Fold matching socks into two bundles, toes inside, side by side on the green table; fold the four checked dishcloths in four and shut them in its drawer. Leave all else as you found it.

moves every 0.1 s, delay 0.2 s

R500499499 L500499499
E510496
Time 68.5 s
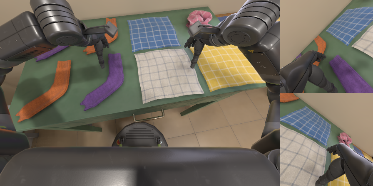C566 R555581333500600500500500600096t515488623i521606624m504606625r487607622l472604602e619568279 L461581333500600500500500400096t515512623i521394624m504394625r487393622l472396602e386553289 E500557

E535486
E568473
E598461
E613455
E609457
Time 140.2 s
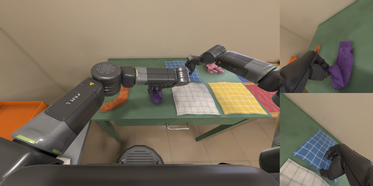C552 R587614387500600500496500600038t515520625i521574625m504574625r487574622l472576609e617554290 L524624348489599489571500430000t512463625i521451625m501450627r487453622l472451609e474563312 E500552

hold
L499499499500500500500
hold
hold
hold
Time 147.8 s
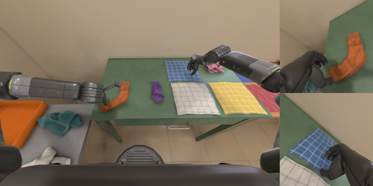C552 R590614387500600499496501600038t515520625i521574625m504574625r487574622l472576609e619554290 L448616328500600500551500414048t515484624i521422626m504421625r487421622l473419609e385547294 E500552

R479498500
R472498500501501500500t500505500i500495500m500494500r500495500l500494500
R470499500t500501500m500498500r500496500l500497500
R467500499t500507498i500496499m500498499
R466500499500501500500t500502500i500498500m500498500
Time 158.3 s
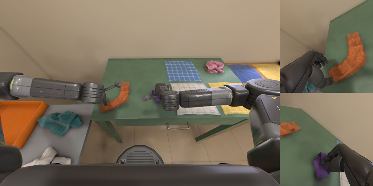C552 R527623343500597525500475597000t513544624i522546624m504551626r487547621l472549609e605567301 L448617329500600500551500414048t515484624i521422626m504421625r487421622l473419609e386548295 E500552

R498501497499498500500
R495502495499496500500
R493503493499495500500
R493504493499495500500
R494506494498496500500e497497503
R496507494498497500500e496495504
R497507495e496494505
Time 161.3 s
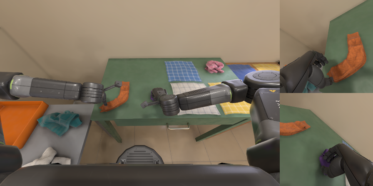C552 R523625336498598519491481598020t515529624i521564625m504565625r487565621l472567609e602559304 L448617329500600500551500414048t515484624i521422626m504421625r487421622l473419609e386548295 E500552

R511476504496500500500
R519476509495501500500
R526479515494502500500
R530482519495502499500
R531487522495502499500
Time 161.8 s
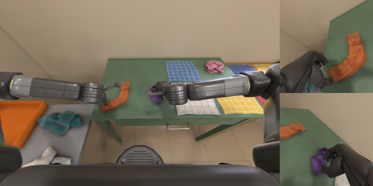C552 R530614340499599511492488599020t515529624i521564625m504565625r487565621l472567609e610550299 L448617329500600500551500414048t515484624i521422626m504421625r487421622l473419609e386548295 E500552

R529493522496502500500
R527497521496502500500
R525499521496503500500
R523498521497503500500
R522498520498502500500
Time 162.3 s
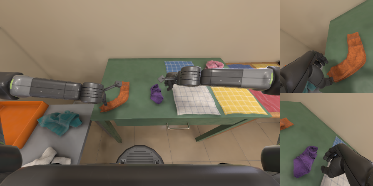C552 R544611350500600503495497600020t515529624i521564625m504565625r487565621l472567609e617546292 L448617329500600500551500414048t515484624i521422626m504421625r487421622l473419609e386548295 E500552

R519499519498502500500
R516499516e499495500
R510499509499501499500e500496500
Re500498500
hold
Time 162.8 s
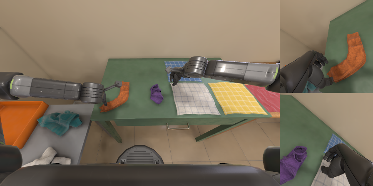C552 R553610359500600500499500600020t515529624i521564625m504565625r487565621l472567609e618544291 L448617329500600500551500414048t515484624i521422626m504421625r487421622l473419609e386548295 E500552

R499498499
hold
L500499499500502500500t500494500i500506500m500505500r500505500l500505500
L499499499500506500500
L498499498500509500500t500494500i500506500m500505500r500505500l500505500
L497499498500511500500t500496500i500505500m500505500r500505500l500505500
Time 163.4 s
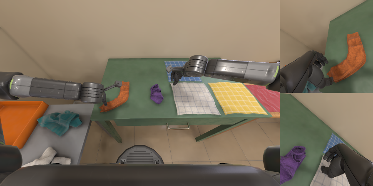C552 R553610359500600500499500600020t515529624i521564625m504565625r487565621l472567609e618544291 L448616329500600500549500413042t515482624i521425626m504424625r487424622l473422609e385547294 E500552

L498499498500512500500m500501500
L498500498500512500500t501489497i500507498m500503499e489495488
L498500497500513500500t500498500i500502500m500501500
L498500498501514500500t500494499i500503499m500503500
L498500498501515500500t500504502i500497501m500501501
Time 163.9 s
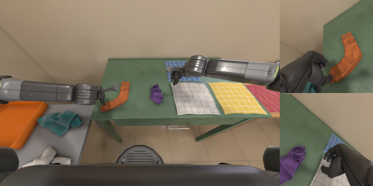C552 R553610359500600500499500600020t515529624i521564625m504565625r487565621l472567609e618544291 L447617328500600499531499405025t515472623i521434625m504429625r487430622l473428609e380546288 E500552

L498501498500515500500t500504501
L497501498500516500500
L497501498500516500500
L498501498500516500500
L498501498500516500500
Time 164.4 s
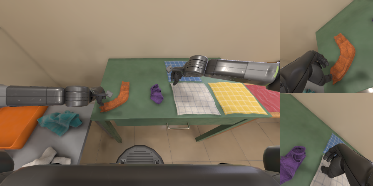C552 R553610359500600500499500600020t515529624i521564625m504565625r487565621l472567609e618544291 L446617328500600500504500400030t515476625i521431626m504431626r487430622l473428609e374547279 E500552

L498502498500517500500
L498502499501517499500e492497484
L498502499501517499500
L498502499500517500500
L499503498500517500500
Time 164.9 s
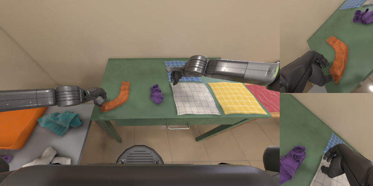C552 R554611359501600500499500600020t515529624i521564625m504565625r487565621l472567609e618544291 L445619327500600501472501404030t515476625i521431626m504431626r487430622l473428609e370546271 E500552

L499503498500517500500
L499503498500516500500
L499503499500516500500e498502494
L499505499500515500500
L499506499500515500500
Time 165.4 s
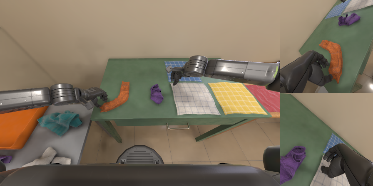C552 R554611359501600500499500600020t515529624i521564625m504565625r487565621l472567609e618544291 L445621327500600500448500415030t515476625i521431626m504431626r487430622l473428609e368546267 E500552

L499507499500514500500e499504498
L499507499500514500500e500505500
L499508499500513500500e500504501
L500507499500513500500e501499504
L500507499500512500500e502500505
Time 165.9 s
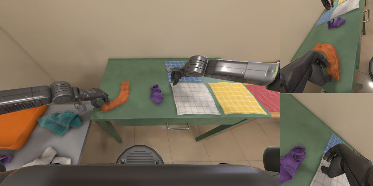C552 R554611359501600500499500600020t515529624i521564625m504565625r487565621l472567609e618544291 L444625327500600500426500432030t515476625i521431626m504431626r487430622l473428609e368548267 E500552

L500506499500510500500e501502503
L500504499500508500500
L500502499
hold
hold
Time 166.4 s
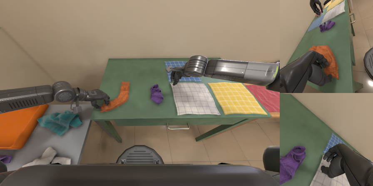C552 R554611359501600500499500600020t515529624i521564625m504565625r487565621l472567609e618544291 L444628327500600500417500445030t515476625i521431626m504431626r487430622l473428609e369548269 E500552

hold
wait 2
L502504499
L503510499
L503513499
L501512500
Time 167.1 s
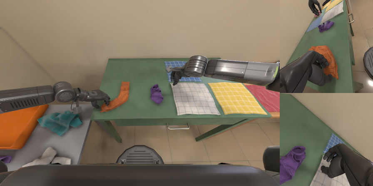C552 R554611359501600500499500600020t515529624i521564625m504565625r487565621l472567609e618544291 L445631326500600500417500445030t515476625i521431626m504431626r487430622l473428609e369549270 E500552

L500508500
L500504499
L500503499m500499500
Li500498500
L499502499m500498500
